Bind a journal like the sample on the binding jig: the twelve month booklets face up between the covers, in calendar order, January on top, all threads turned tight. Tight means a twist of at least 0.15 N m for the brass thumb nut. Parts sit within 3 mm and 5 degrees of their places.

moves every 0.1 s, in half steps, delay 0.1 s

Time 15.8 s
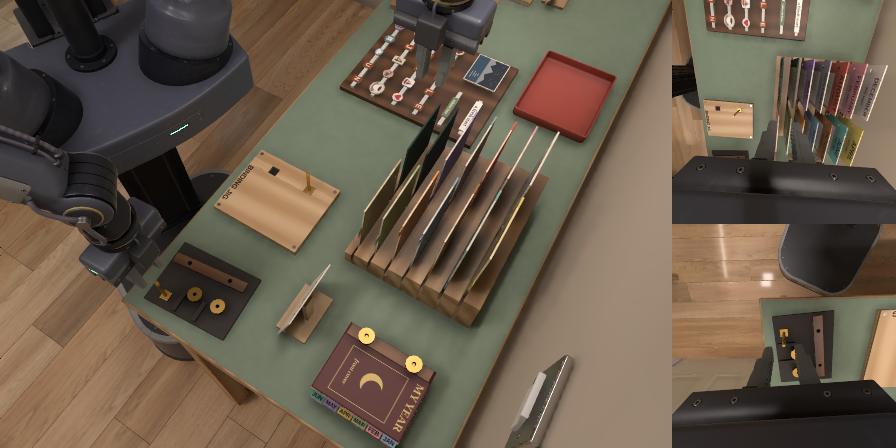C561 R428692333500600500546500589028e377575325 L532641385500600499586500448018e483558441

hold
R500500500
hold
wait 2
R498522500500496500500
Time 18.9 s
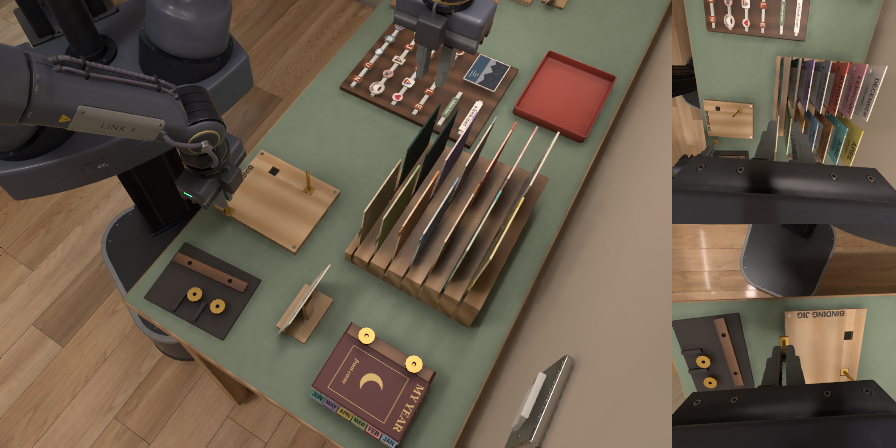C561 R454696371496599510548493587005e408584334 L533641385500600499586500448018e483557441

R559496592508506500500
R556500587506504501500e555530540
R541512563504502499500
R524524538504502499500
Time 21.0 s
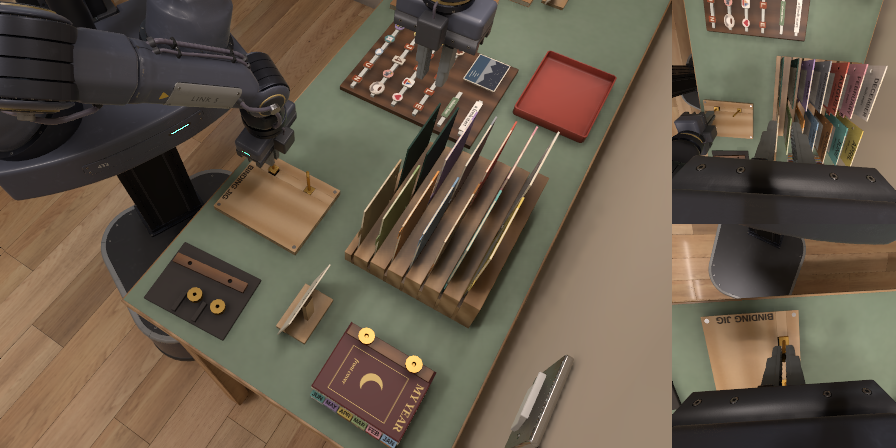C561 R470702395495598517550487586005e426594346 L533641385500600499586500448018e483557441

R500500492
R500502498498500500500
R498502502489500498500
R495504507481500496500
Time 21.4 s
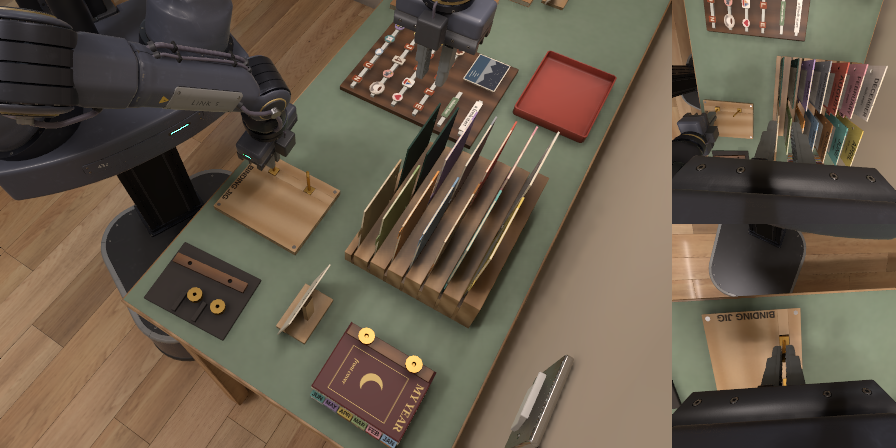C561 R470702394494598517550488586005e426595345 L532641385500600499586500448018e483557441

R494502509476500492500
R494502511478500494500
R495500507485500497500
hold
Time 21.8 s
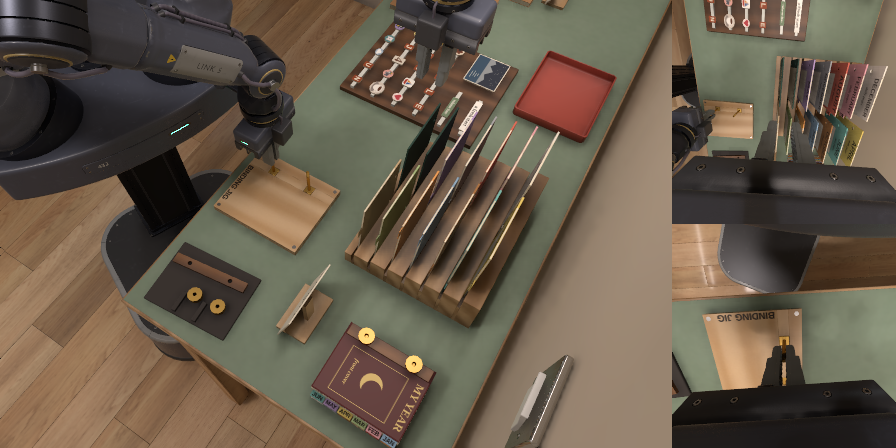C561 R469703396499600502549499587005e428590356 L533641385500600499586500448018e483557441

hold
hold
R498498500500500500523
hold
hold
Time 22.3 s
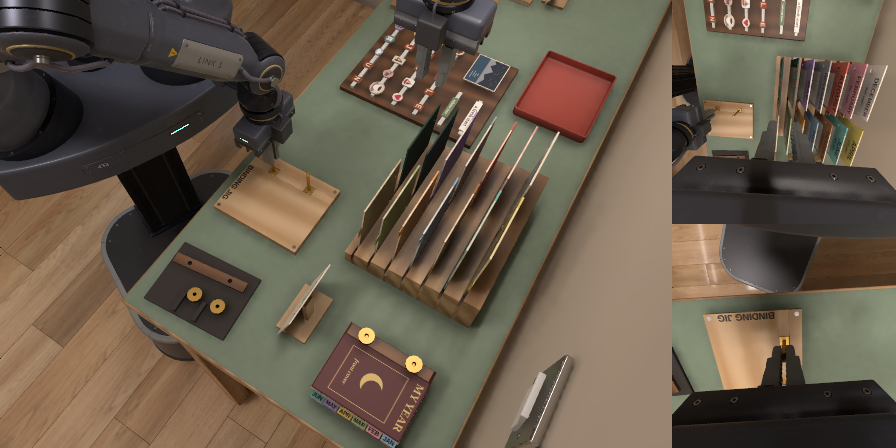C561 R469703396499600501549500587005e429589358 L533641385500600499586500448018e483557441

hold
hold
hold
R496482501
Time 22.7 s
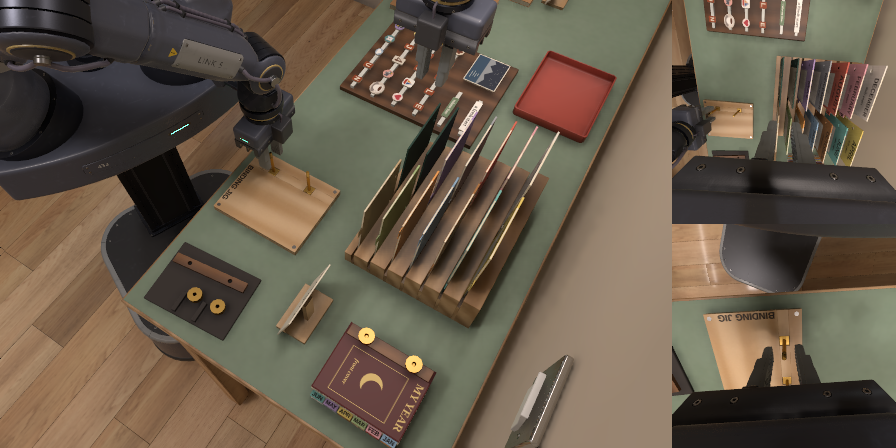C561 R469703396499600501549500587028e429589358 L533641385500600499586500448018e483557441

R496454501 L494500503
R497434496503498495500e464466474 L493500505
R495434487509494486497 L493500507
R495450474516490478500 L495500507
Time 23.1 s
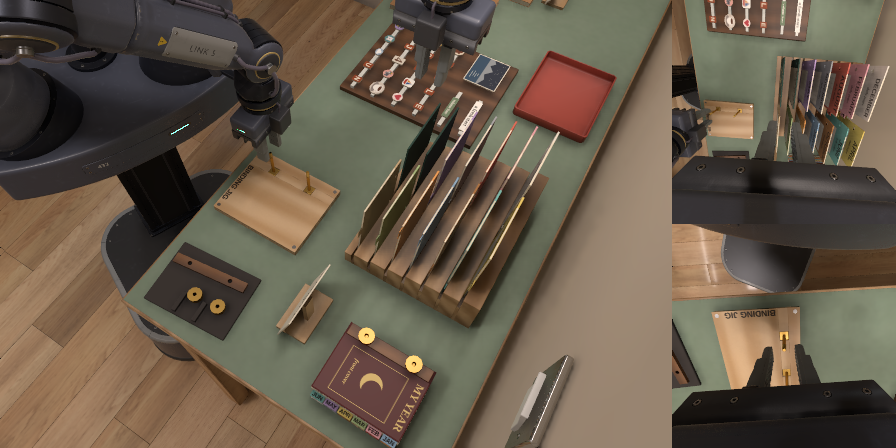C561 R469695396500600501549499587028e425585356 L532641386500600499586500448018e483557442

R496466470521488473500 L495502507
R496478468521488471500 L493502507
R494482469521486471500 L494502509
R494480469521486471500 L492502512
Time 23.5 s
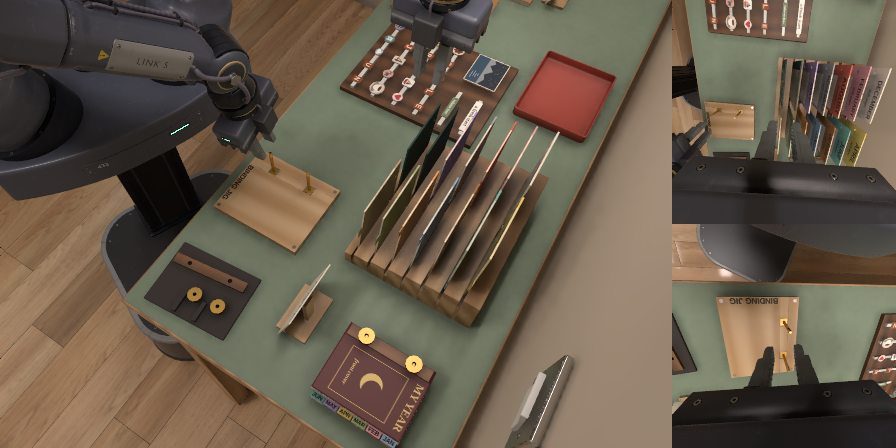C561 R469687390517597515540479589025e412579343 L532642387500600499586500448018e482557443

R494480471523488471500 L492502510
R492480469523488471500 L492504510502502500500
R492480469521486471500 L492504512
R492480469520486469500 L492504512500500500500
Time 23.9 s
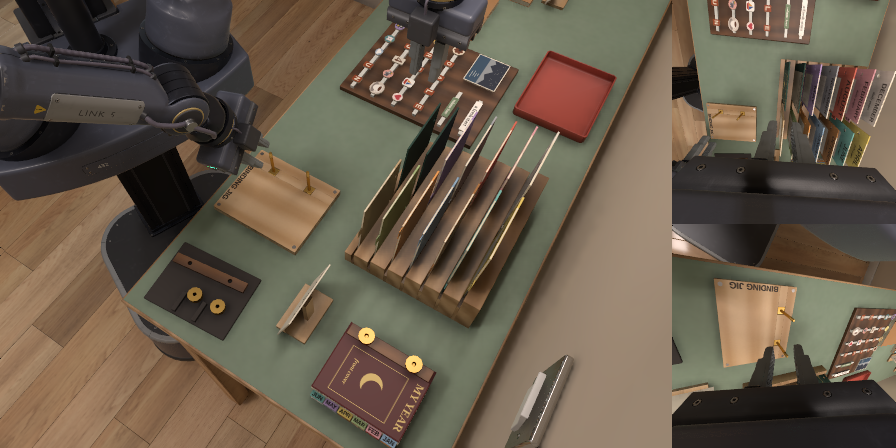C561 R468683383534588533525458587025e399583328 L530643389500600500585500448018e481557444

R492480469522488469500 L492502512
R492480469523488471500 L492502512
R492478469521488471500 L492502512
R491476467521486471500 L492504512
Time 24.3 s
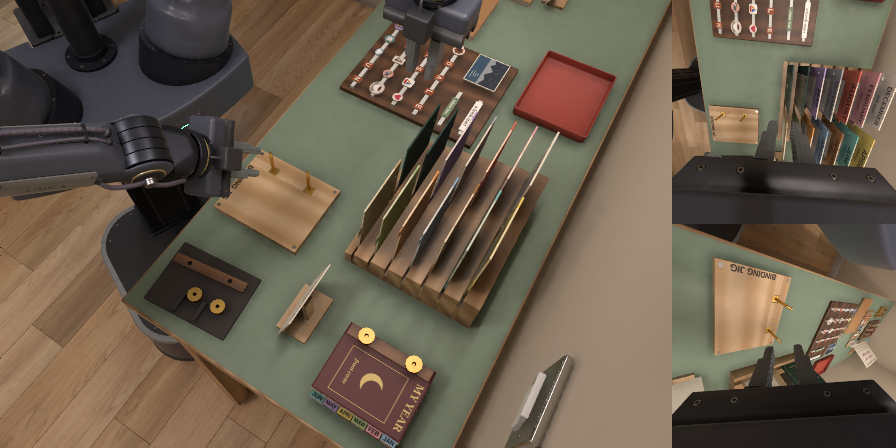C561 R467679377547573549506441581025e381599310 L529644391500600500585500448018e480556445

R491476467521486471500 L492504512
R491476467523488471500e415656474 L494504511
R490476467522488469500e427654494 L496502511
R490476467522486469500 L496502509
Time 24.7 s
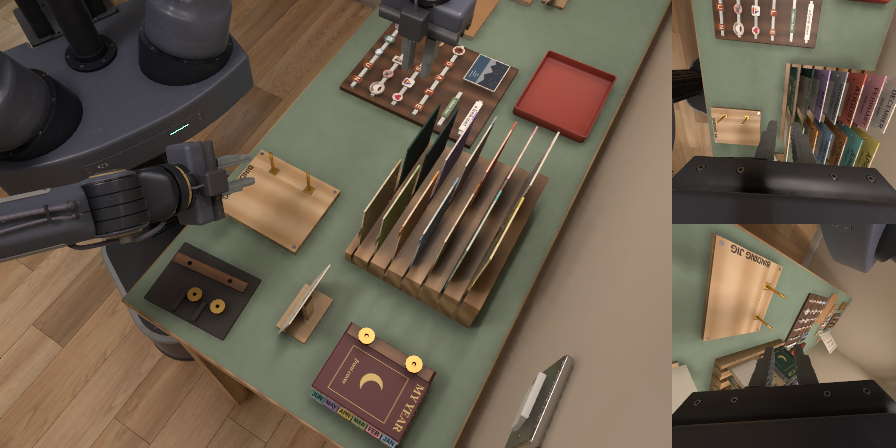C561 R465674370555554564486431571025e363627300 L528645393500600500585500448018e479556447

R490476469520486469500 L496502509
R490476469521486471500 L496502509
R488476468521488471500 L495502507
R488476468521488471500 L495502507
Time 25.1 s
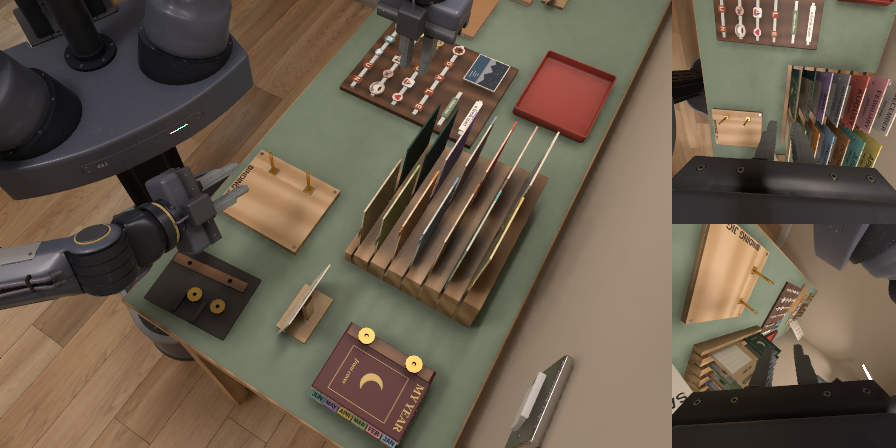C561 R463669362557530576464426557025e353654303 L528645395500600500585500448018e478555447

R488476468521486471500
R488478472519488474500 L497500505
R491482475516490478500 L497500505
R493488485509494486500
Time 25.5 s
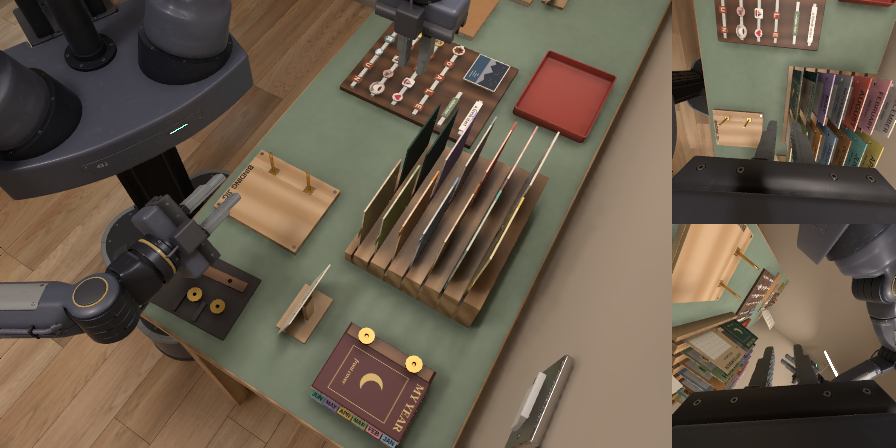C561 R461664355554507584445428542025e352669309 L527646396500600500585500448018e478555448

hold
hold
R498498502500500500500
hold
hold
